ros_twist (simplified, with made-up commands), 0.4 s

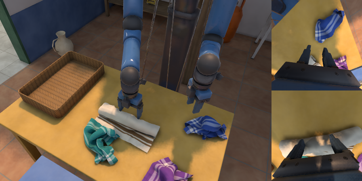R 498 1 53, 0 0 -100, 0 100 0, 85. L 408 255 152, 0 0 -100, 71 71 0, 41. Base. Camera 1006 291 810, -61 -32 -72, -48 88 2

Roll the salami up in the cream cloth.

right_twist: {linear: {x: 0.060, y: 0.002, z: -0.008}, angular: {x: 0.00, y: 0.00, z: 0.00}}
right_gripper: {position: 0.085}
left_twist: {linear: {x: 0.000, y: 0.000, z: 0.000}, angular: {x: 0.00, y: 0.00, z: 0.00}}
left_gripper: {position: 0.041}
cmd_vel: {linear: {x: 0.000, y: 0.000}, angular: {z: 0.000}}
